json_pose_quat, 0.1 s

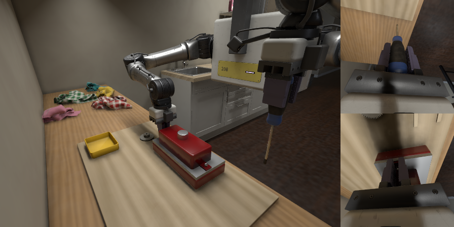R 426 -82 87, 0 0 -100, -100 3 0, 9. L 407 303 317, 0 0 -100, -100 3 0, 29. Base. Camera 761 436 427, -53 -75 -40, -80 59 -3
{"right": {"position": [0.426, -0.082, 0.087], "rotation": [0.000, 0.697, -0.717, 0.003], "gripper": 0.009}, "left": {"position": [0.407, 0.303, 0.317], "rotation": [0.000, 0.696, -0.718, 0.000], "gripper": 0.029}, "base": [0.000, 0.000, 0.000]}

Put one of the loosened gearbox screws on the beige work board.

{"right": {"position": [0.425, -0.083, 0.097], "gripper": 0.000}, "left": {"position": [0.407, 0.303, 0.318], "gripper": 0.000}}
